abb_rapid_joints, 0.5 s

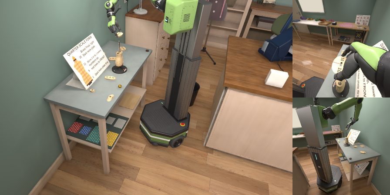R joints -37 121 108 40 113, 403 -254 1110, -36 40 -84, 74 68 1, 47, tips 14 6 124, 16 89 126, 6 45 62, -10 43 56. Torso joints 794. Base. Camera 1089 1216 1811, -43 -64 -64, -85 52 6
MoveAbsJ [-37.2,120.9,107.5,40.4,112.8], vmax, fine, tool0;
g_MoveTo 46.5;
Set_thumb [14.4,5.8,124.4];
Set_index [15.9,89.2,125.8];
Set_middle [6.5,45.3,62.3];
Set_ring [-10.0,43.3,55.9];
Set_torso [793.8];
Set_base [0.0,0.0,0.0];

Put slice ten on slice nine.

MoveAbsJ [-36.4,121.1,107.2,41.5,113.4], vmax, fine, tool0;
g_MoveTo 31.0;
Set_thumb [16.4,18.8,124.4];
Set_index [16.4,76.2,126.1];
Set_middle [6.5,45.4,62.2];
Set_ring [-10.0,43.4,56.0];
Set_torso [757.6];
